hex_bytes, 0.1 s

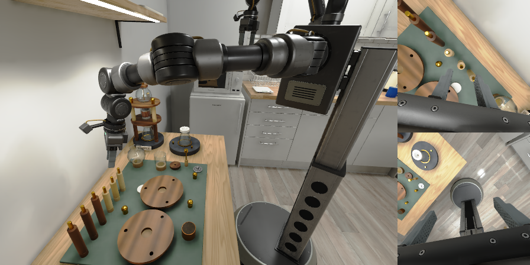R 241 35 995, 0 100 0, 61 0 79, 110. L -307 402 519, -23 97 -13, -48 0 88, 42. Base. Camera 1361, 2 47 88, 100 -3 0

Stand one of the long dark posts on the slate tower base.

8008008008008008000008A77378398358127769F3800800800
